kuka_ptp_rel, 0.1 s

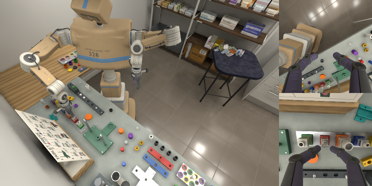R joints 95 23 -123 88 -60 1 -74, 423 -251 108, 4 -5 -100, -65 -76 1, 22, tips 0 -20 146, 0 19 147. L joints 129 38 -113 136 -70 22 27, 286 243 302, 1 0 -100, 93 36 1, 37, tips 0 27 146, 0 -27 147. Torso joints 615. Base. Camera 944 227 1081, -60 4 -80, 2 100 4

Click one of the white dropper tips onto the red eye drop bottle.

R: GRIP(22.0)
L: PTP_REL {A1 0.01, A2 -0.04, A3 0.02, A4 0.01, A5 0.01, A6 0.01, A7 0.05}
L: GRIP(37.4)
